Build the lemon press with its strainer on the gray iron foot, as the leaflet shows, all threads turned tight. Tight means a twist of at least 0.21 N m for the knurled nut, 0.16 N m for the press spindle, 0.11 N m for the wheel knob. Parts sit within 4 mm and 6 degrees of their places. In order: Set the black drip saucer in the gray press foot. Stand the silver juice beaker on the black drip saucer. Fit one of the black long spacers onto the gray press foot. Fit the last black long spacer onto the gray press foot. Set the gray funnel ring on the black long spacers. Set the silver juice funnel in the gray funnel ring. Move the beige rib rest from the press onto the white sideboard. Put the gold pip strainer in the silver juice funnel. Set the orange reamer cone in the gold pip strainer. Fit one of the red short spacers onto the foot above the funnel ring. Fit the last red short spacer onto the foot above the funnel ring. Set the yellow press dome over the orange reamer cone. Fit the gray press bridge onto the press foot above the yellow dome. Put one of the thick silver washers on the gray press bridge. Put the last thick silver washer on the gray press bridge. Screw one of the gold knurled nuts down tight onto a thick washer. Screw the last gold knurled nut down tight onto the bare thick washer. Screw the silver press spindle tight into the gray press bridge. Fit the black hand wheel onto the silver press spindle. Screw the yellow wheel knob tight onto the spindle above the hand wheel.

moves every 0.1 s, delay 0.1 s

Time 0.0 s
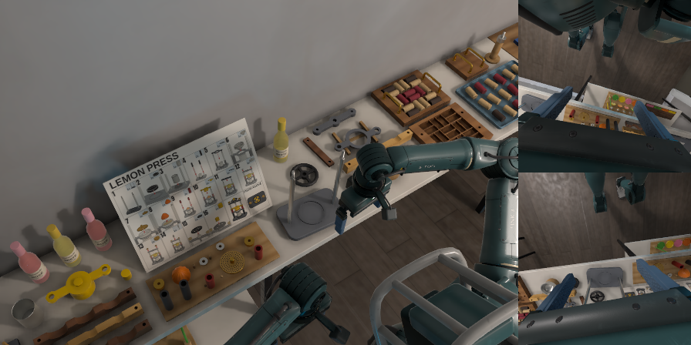C555 R547761398501600500420500440110e620718408 L507750328501600500420500440110e457709273

hold
R500498500 L500498500
R500493500e500494500 L500494500e500494500
R500487500e500486500 L500487500e500486500
R500482500e500481500 L500481500e500481500
R500478500e500479500 L500477500e500479500
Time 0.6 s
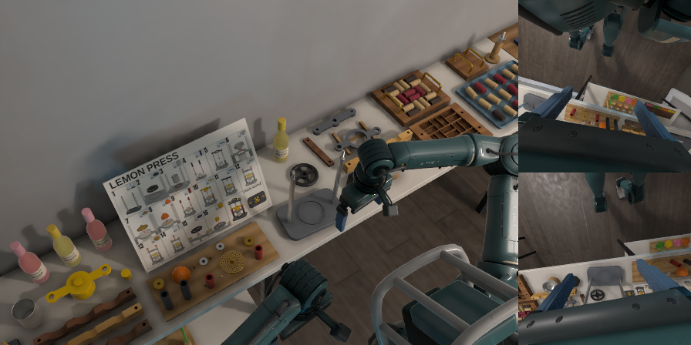C555 R547756398501600500420500440110e620715408 L507746328501600500420500440110e457706273

R500474500e499477499 L500474500e501478500
R500476500e499479499 L500477500e501479500
R500480500e500481500 L500481500e500480500
R500482500e500481501 L500482500e500481500
R500481500e500480500 L500480500e500480500
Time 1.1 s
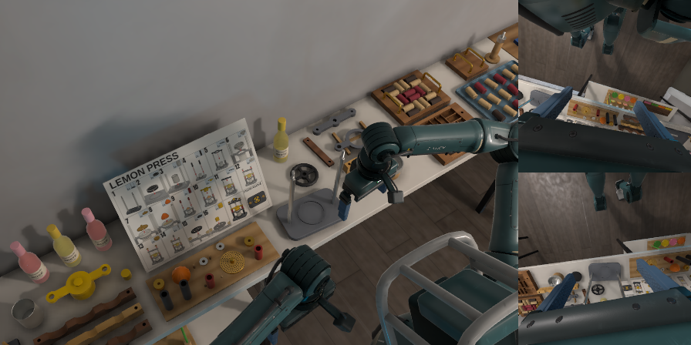C555 R547743398501600500420500440110e620701408 L507732328501600500420500440110e457693273

R500480500e500480500 L500480500e500480500
R500479500e500479500 L500479500e500479500
R500480500e500480500 L500481500e500480500
R500481500e500480500 L500481500e500480500
R500481500e500480500 L500480500e500480500
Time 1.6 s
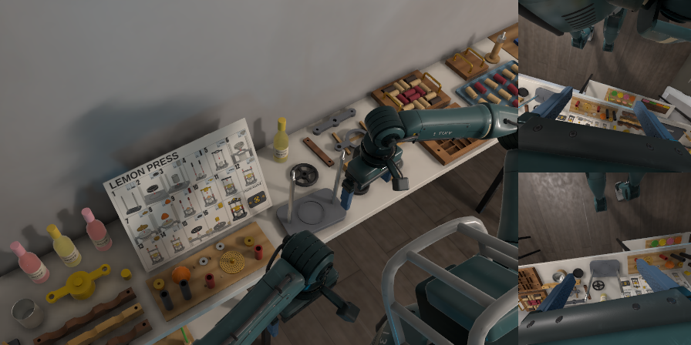C555 R547733398501600500420500440110e620692408 L507722328501600500420500440110e457684273

R500481500e500480500 L500480500e500480500
R500480500e500481500 L500481500e500481500
R500481500e500481500 L500481500e500481500
R500485500e500482501 L500485500e499482500
R500491500e501486501 L500491500e498486500
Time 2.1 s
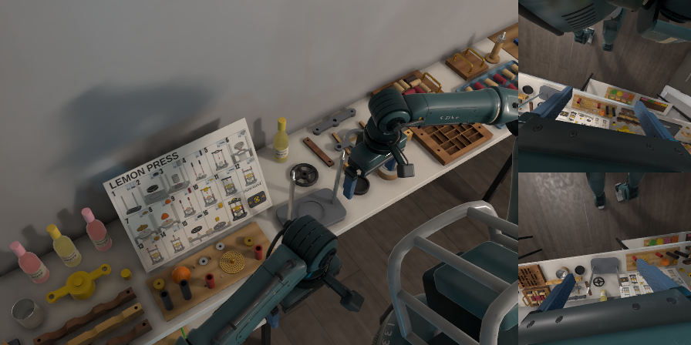C555 R547722398501600500420500440110e620681408 L507711328501600500420500440110e457673273

L500497500
hold
R500499500
hold
hold
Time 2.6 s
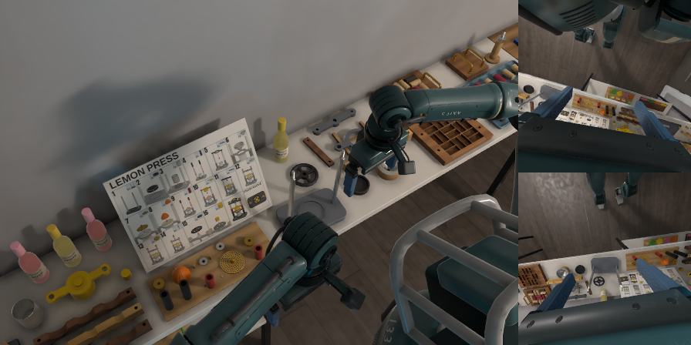C555 R547721398501600500420500440110e620678408 L507710328501600500420500440110e457670273

hold
R499500499499501501500
R497501496497502502500
R494502492495504503500
R492503489493506504500
R489503485490508506500e502502501
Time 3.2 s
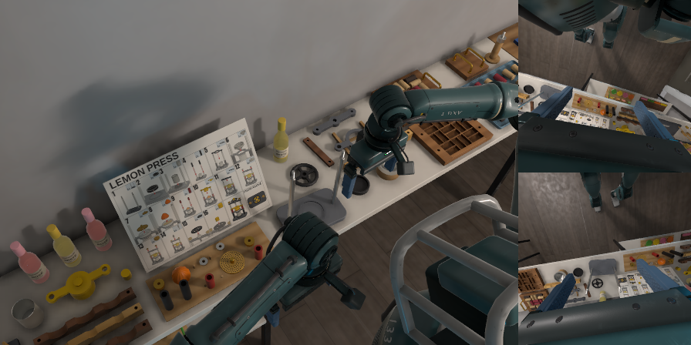C555 R545721395497600494418494444110e620679409 L507710328501600500420500440110e457670273

R486502482487510507500e503502501
R484500479484512507500e502504502
R481498476481515508500e503505502
R478495475478518508500e503507503
R476490474475520507500e503507503
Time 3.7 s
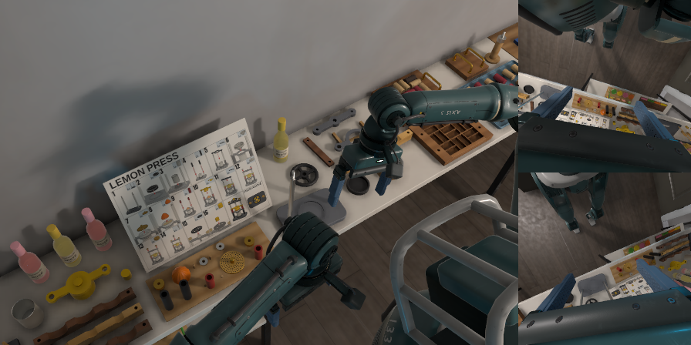C555 R538722385482594472410473465110e621680409 L507710328501600500420500440110e457669273

R474485475472522506500e504508503
R473481478469525505500e505509503
R471475483465527504500e506510504
R470471489462529502500e506510504
R469468498458531500500e506510503
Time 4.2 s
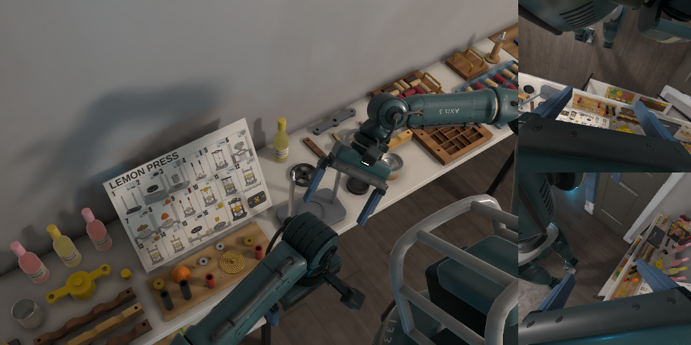C555 R522711372451562439413464534110e624685412 L507710328501600500420500440110e457669273

R469466508455532498500e506512503
R470467520453532496500e506512503
R472471533449532494500e506512503
R476478544447532493500
R480487555444534491500
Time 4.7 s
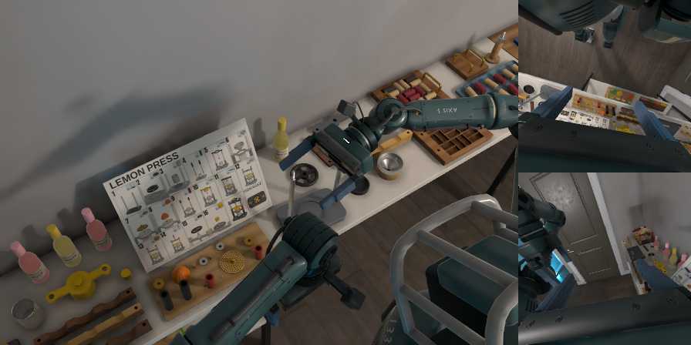C555 R505695382416514448453530583110e627691413 L507710328501600500420500440110e457669273

R485499563443534491500
R492513568442534491500
R501527571442534491500
R510541569442535490500
R519553563443536490500
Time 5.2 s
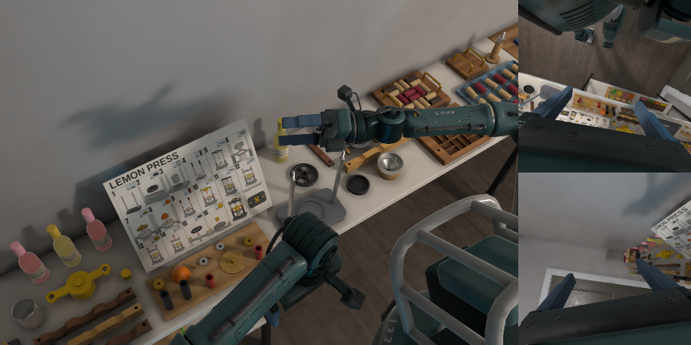C555 R500701418400505505506598517110e631697414 L507710328501600500420500440110e457669273

R528561553445536491500
R536567544447538491500
R542564534450539492500
R547558526452541493500
R550548519455542495500
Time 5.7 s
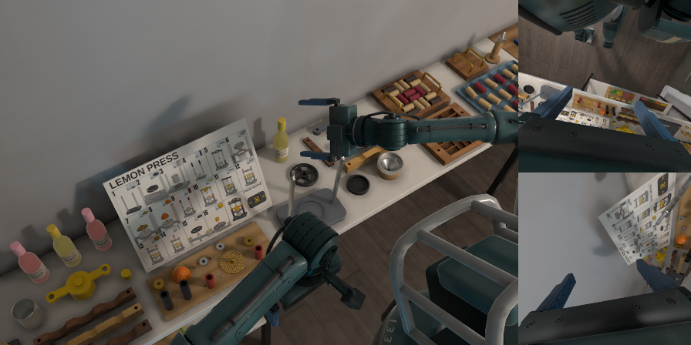C555 R519735442425550544496563422110e635704414 L507710328501600500420500440110e457669273

R549537513460542498500
R547529507465541499500
R545522502468540498500e505507499
R541516497471537498500e505508499
R538513493474535497500e504506499
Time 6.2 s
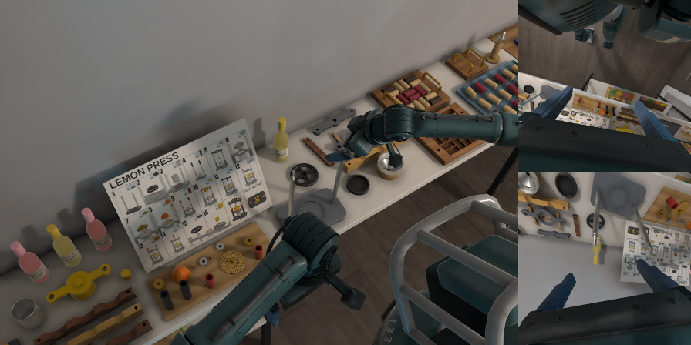C555 R542751447460582541438509422110e638707413 L507710328501600500420500440110e457669273

R535510490477533496500e504505499
R532507487480530495500e504506499
R529505487483526495500e503505499
R525503487485522495500e503504499
R521500488487519495500e503503499
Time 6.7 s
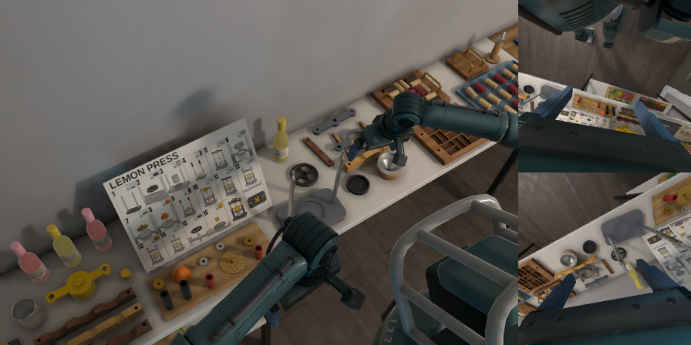C555 R562756441488598517403493475110e641710412 L507710328501600500420500440110e457669273

R519500489489517495500 L500500500
R515500490491513496500
R512498492493510496500
R508498495495507497500
R504499497497504498500
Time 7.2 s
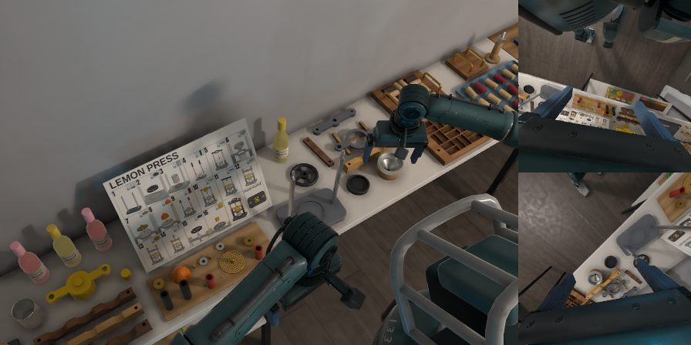C555 R571756436499600502400499502110e643711412 L507710328501600500420500440110e457669273

R502500498
hold
hold
R501501500500500500480 L492505500
R502502500 L483510499500499500500
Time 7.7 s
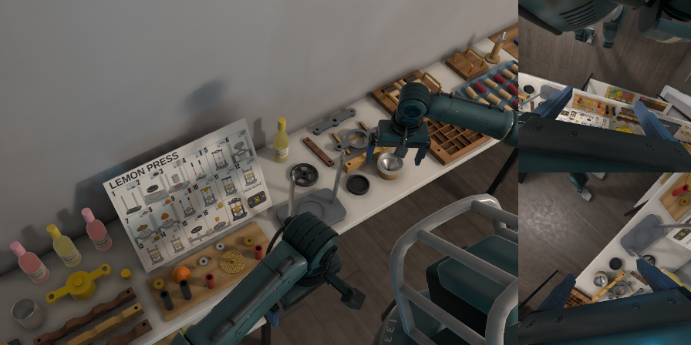C555 R572756435500600500400500504110e643711412 L507710328501600500420500440110e456670273

L471518498
L462523498500499500500
L457526498500498500500
L455528498
L454529498500498501500
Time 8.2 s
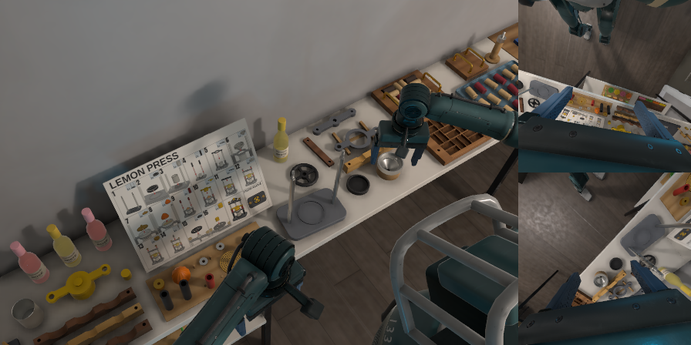C555 R573756435500600500400500504090e643711412 L488722326501600499422501438110e448685263

L453528498501498501500e494527476
L453528498501498501500e497523477
R500500500 L454528498
L454528498500498500500
L454528498500498500500
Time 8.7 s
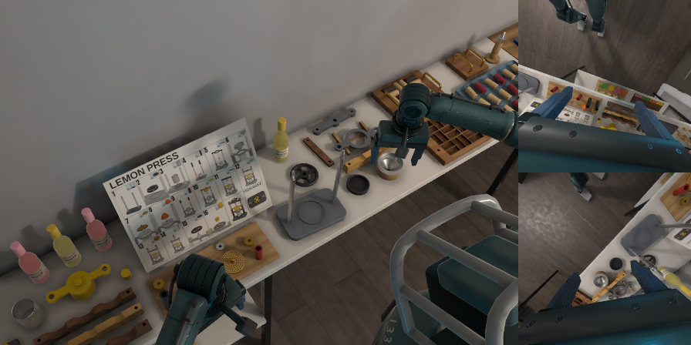C555 R573756435500600500400500504090e643711412 L462738324501600500423500436110e446698251

L455526498500498501500
L460524499501498501500
L470518500
L480511500
L490505500
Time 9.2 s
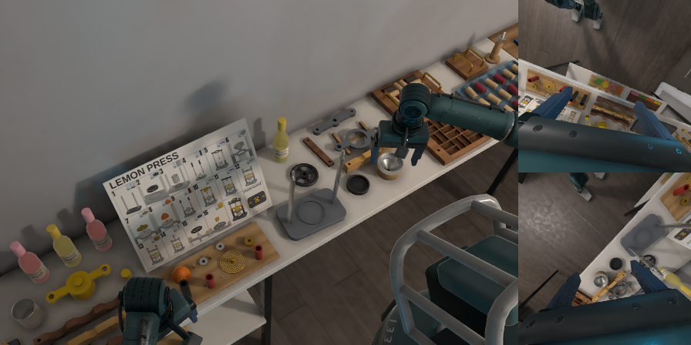C555 R573756435500600500400500504090e643711412 L443750323501600500425501434110e446704248

hold
hold
hold
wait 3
B502502500
B505507499
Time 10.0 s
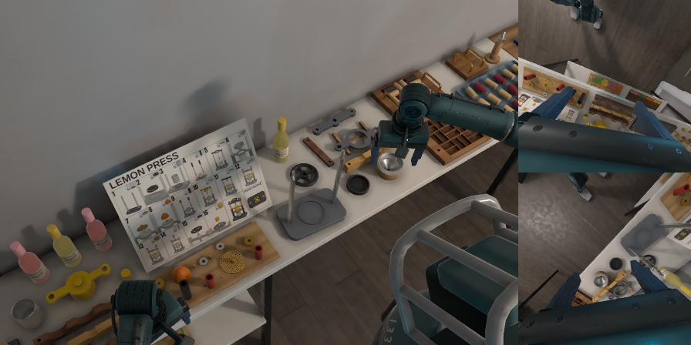C555 R573756435500600500400500504090e643711412 L440751323500600500425500434110e446705248

B508512498
B511517497
B514521496
B517525495
B520528495
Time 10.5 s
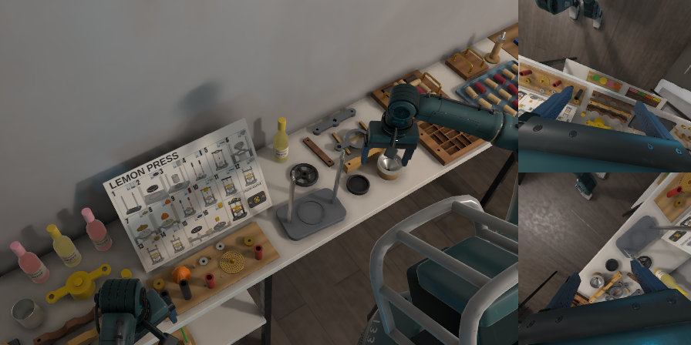C555 R564756434500600500400500506090e633711410 L431751324500600500425500434110e434705249

B522532495
B523534494
B524535494
B525536494
B525536493
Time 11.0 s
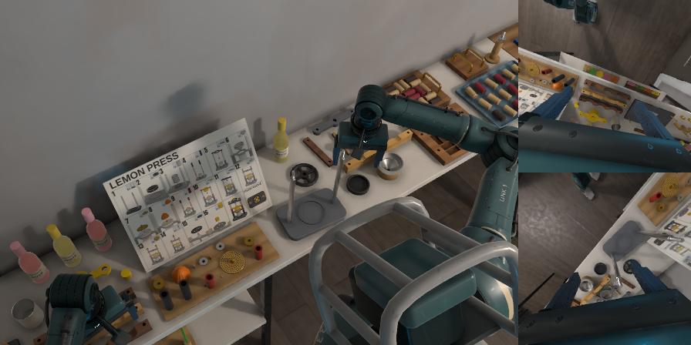C555 R547756434500600500400500507090e617711408 L411751326500600500423500436110e415705251

B525536493
B524535494
B523534494
L500500500 B522531495
B520529495
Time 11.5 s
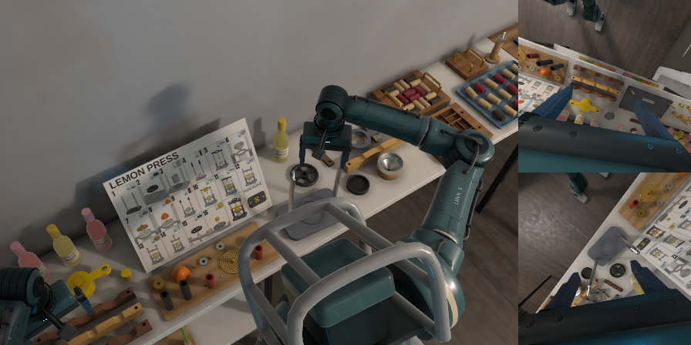C555 R525756434500600500401500510090e592711406 L386751329500600500422500438110e386705254

B517525495
B514521496
B512517497
B509513498
B505508499
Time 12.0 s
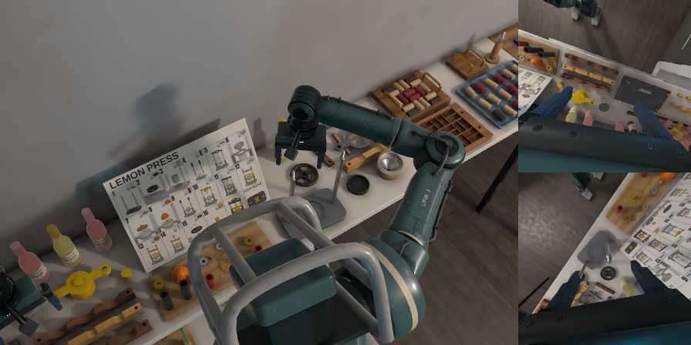C555 R512756434500600500401500512090e580711406 L372751332500600500421500439110e372705256

hold
hold
R501500500500501500500
hold
hold
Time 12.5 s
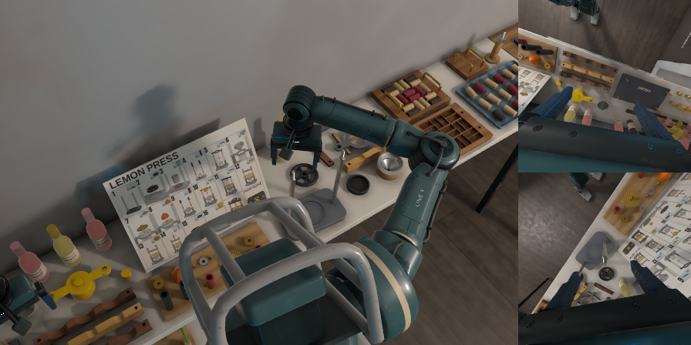C555 R511756434500600500401500512090e579711405 L371751332500600500421500439110e371705256

hold
hold
R507501504
R515503509
R527505516
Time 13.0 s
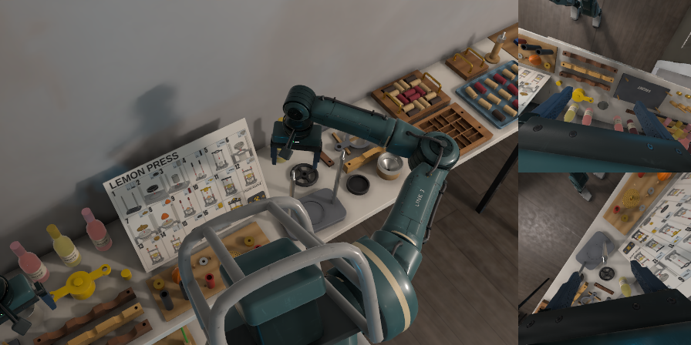C555 R513756435501600500401501513090e581711405 L371751332500600500421500439110e371705256

R536505522
R541504525
R543504527
R544503527500500499500
R544504527
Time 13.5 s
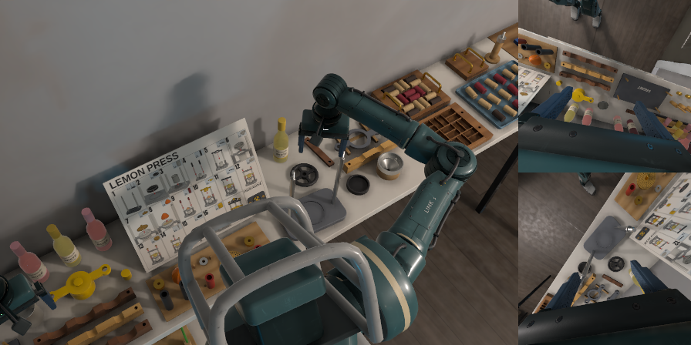C555 R533759448500600499401500512090e590713399 L371751332500600500421500439110e371705256

R541511525
R539520524
R531532520
R523541515e502505499
R517547510e500505501
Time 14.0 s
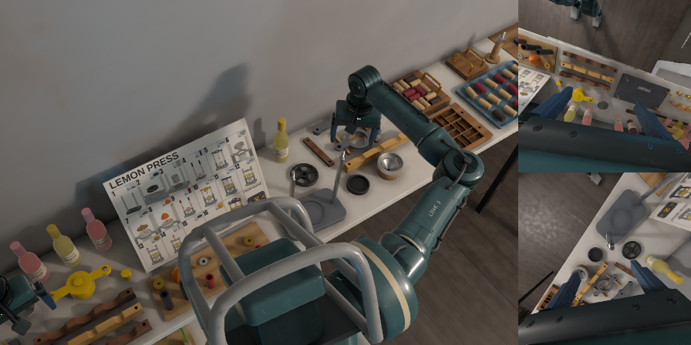C555 R553770461501600499401501512090e592716397 L371751332500600500421500439110e371704256

R513549508
R511550507
R510550507
R510549507
R511548507
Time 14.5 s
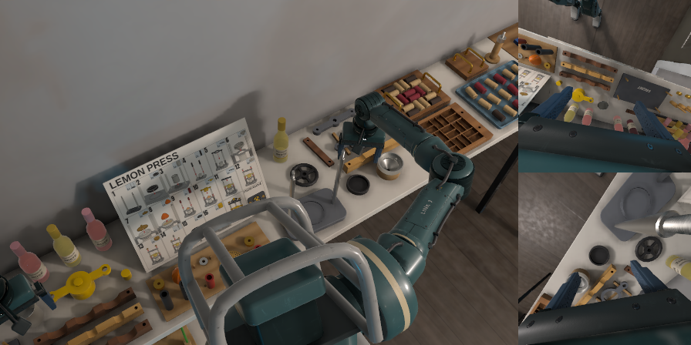C555 R560797465501600499401501512090e588722400 L371751332500600500421500439110e371705256

R511547506
R509542505
R507531504
R505520503
R502510502
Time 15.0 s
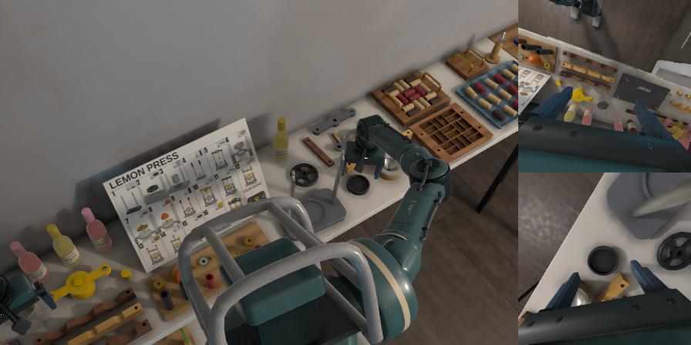C555 R565819468501600499401501512090e581731403 L371751332500600500421500439110e371705256

hold
hold
hold
hold
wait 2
R500506500
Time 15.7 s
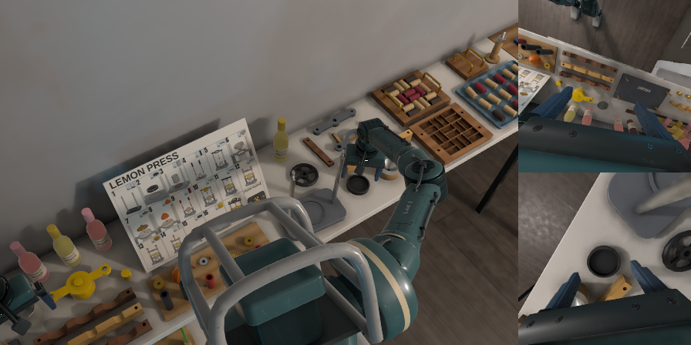C555 R565820468501600499401501512090e580731403 L371751332500600500421500439110e371705256

R501513500
R501517499e491507505
R501518499
R500516500
R500514500
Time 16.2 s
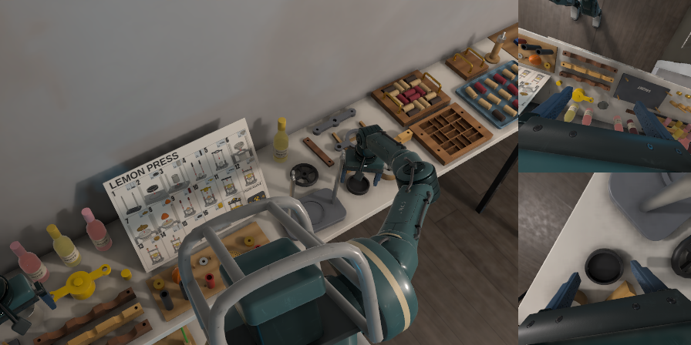C555 R565828468501600499401501513090e576735404 L371751332500600500421500439110e371705256

R500507500
R500502500
hold
R500500500500500500470
hold
hold
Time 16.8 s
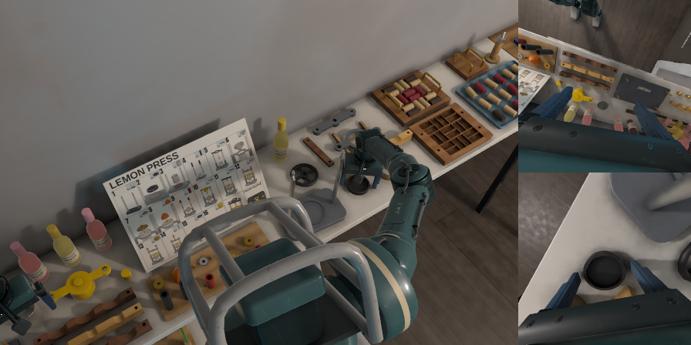C555 R566830468501600499401501512086e575737405 L371751332500600500421500439110e371705256

hold
hold
hold
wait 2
R500492500
R500482500
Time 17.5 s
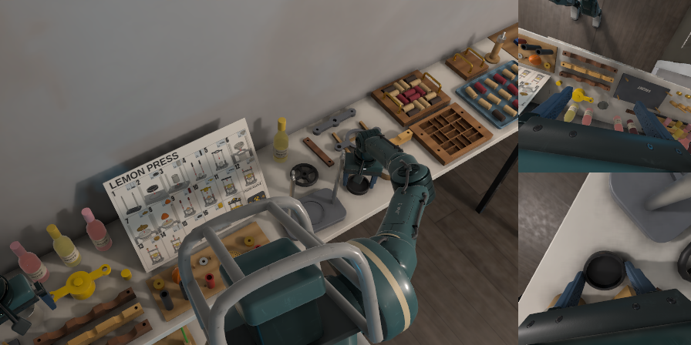C555 R565830468501600499401501512071e576736404 L371751332500600500421500439110e371705256

R499470499
R497462498
R494455496
R493451495
R493449495
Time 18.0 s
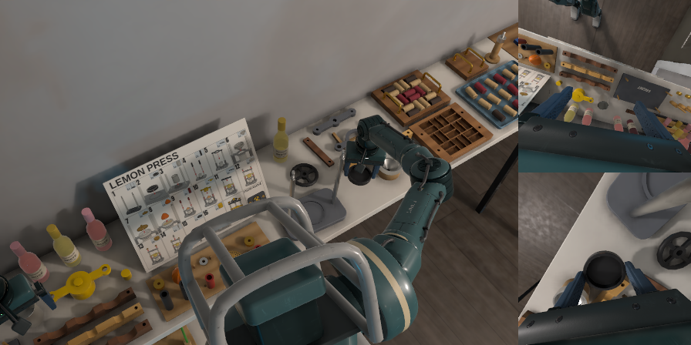C555 R564813467501600500401501512071e584727402 L371751332500600500421500439110e371705256

R493449495
R492450495499501500500e509484495
R492449496e507484496
R493449495
R493449495
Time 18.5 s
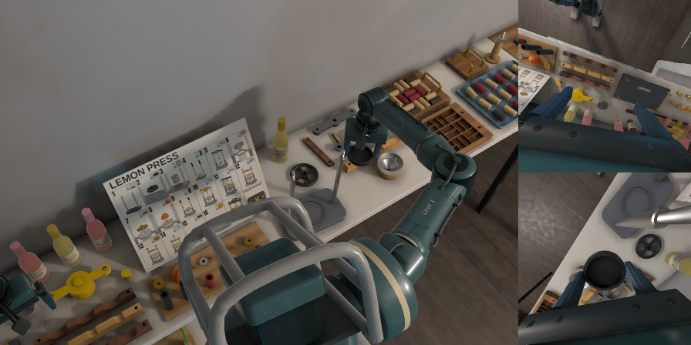C555 R560785465501600499401501513071e591718398 L371751332500600500421500439110e371705256

R491450494
R487452492
R478461485
R468473479
R461486474
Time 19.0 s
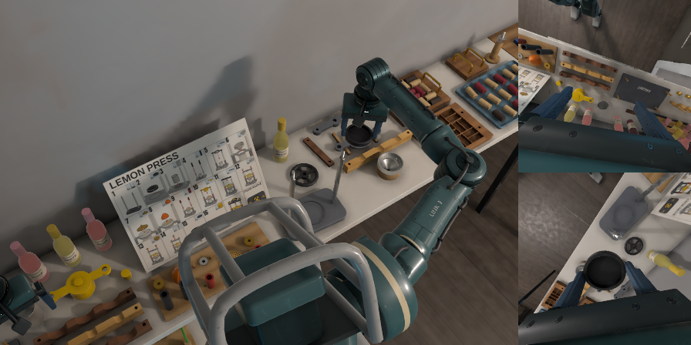C555 R551758458501600499401501513071e592713397 L371751332500600500421500439110e371705256

R457495472
R459500473e493495505
R463500475
R472500481500500501500
R482501488
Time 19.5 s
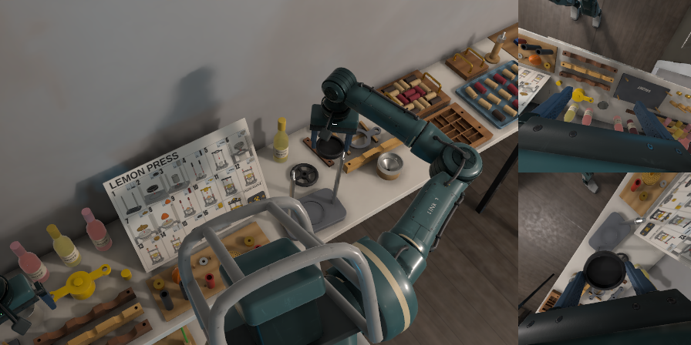C555 R532755445502600499401502513071e589711399 L371751332500600500421500439110e371705256

R491500495
hold
R500500500
hold
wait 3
R500508500
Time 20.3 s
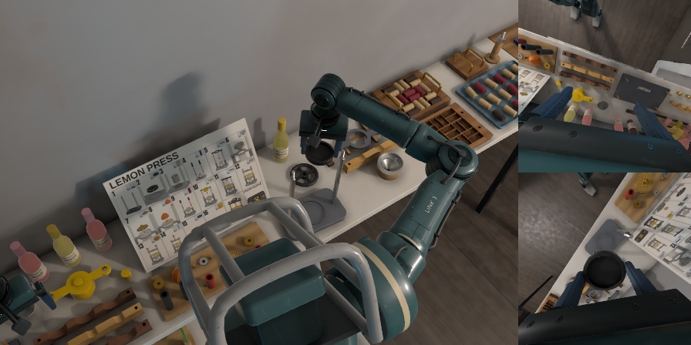C555 R527756442501600499401501513071e588711400 L371751332500600500421500439110e371705256

R500519500
R500533500
R500543500
R501549500
R501552500
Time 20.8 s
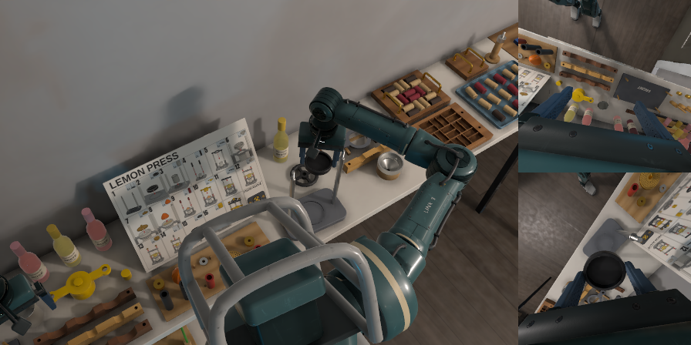C555 R527769442501600499401501513071e589715400 L371751332500600500421500439110e371705256

R500553500
R499553500
R500552500e492511505
R500551499500499500500e490511506
R500547500e489513506
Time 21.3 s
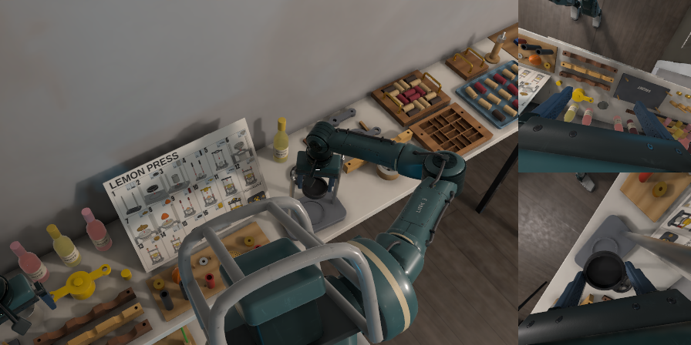C555 R527801442501600499401501513071e585723402 L371751332500600500421500439110e371705256

R500542500e490513505
R500531500
R500520500
R500510499
R500503500
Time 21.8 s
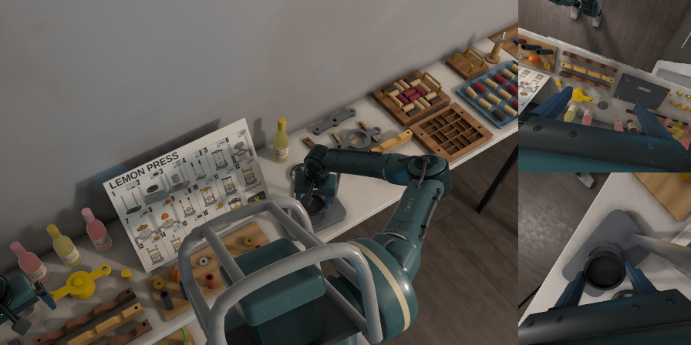C555 R527818441501600499401501512071e581728404 L371751332500600500421500439110e371705256

hold
hold
hold
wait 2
R500506500
R500512500501500500500
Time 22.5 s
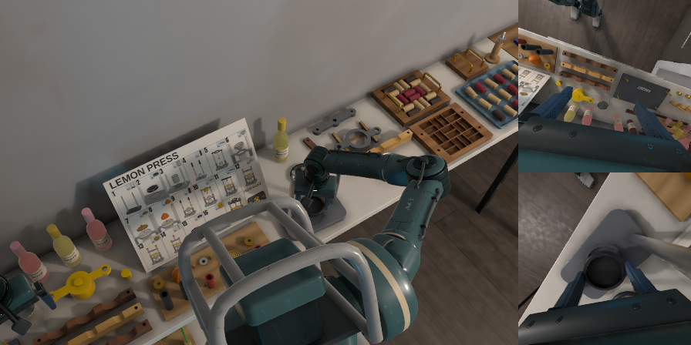C555 R527819441501600499401501513071e581728404 L371751332500600500421500439110e371705256

R500514500
R500512500
R501510500
R500508500
hold
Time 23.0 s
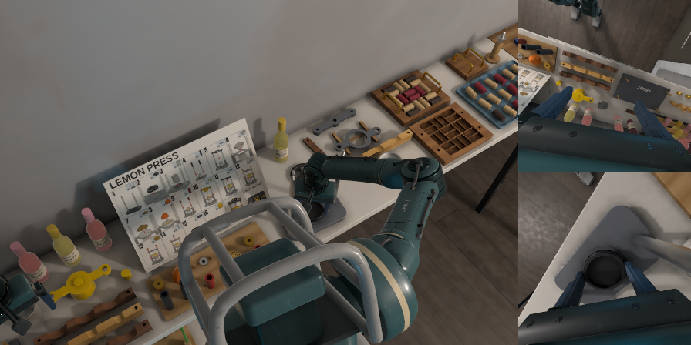C555 R527826441501600500401501512071e579731404 L371751332500600500421500439110e371705256

R500501500
hold
hold
R500500500500500500511
hold
hold
